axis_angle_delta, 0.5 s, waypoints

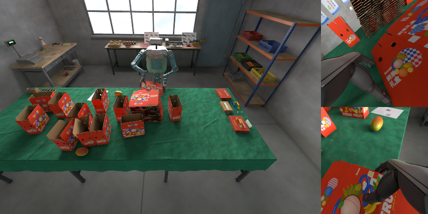R 622 -197 84, 51 43 -74, 5 -88 -47, 66, tips 15 6 124, 21 87 125, 4 87 125. L 617 135 17, 4 -14 -99, -100 -10 -3, 96, tips 15 12 123, 21 -105 124, 4 -106 126. Base. Camera 2489 98 1322, -74 0 -67, -2 100 1

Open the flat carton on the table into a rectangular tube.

right position: 0.0 1.4 0.7; rotation: -1.00 0.08 -0.02 2.9; gripper: 6.6; thumb: 0.0 0.0 0.0; index: 0.0 0.0 0.0; middle: 0.0 0.0 0.0
left position: 0.1 -0.1 0.0; rotation: -0.80 0.59 0.03 1.6; thumb: 0.0 0.0 0.0; index: 0.0 0.0 0.0; middle: 0.0 0.0 0.0
base: 0.0 0.0 0.0
